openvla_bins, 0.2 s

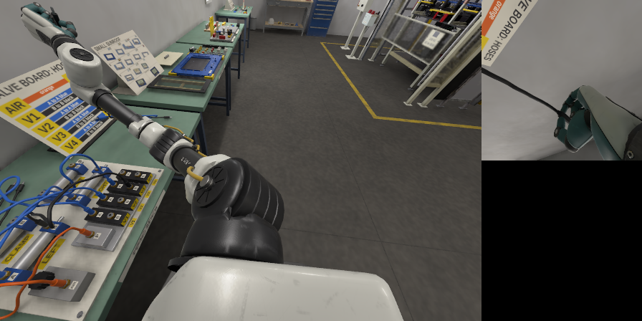R -539 -418 484, -13 -90 41, -93 -4 -37, 1, tips 17 35 105, 19 57 107, 7 45 63, -10 43 56, -22 42 51. Base. Head -85 49. Camera 577, 4 -65 -76

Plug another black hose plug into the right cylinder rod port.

128 128 128 128 128 128 1 128 128 128 128 128 128 128 128 128 128 128 128 128 128 128 128 128 128 128 128
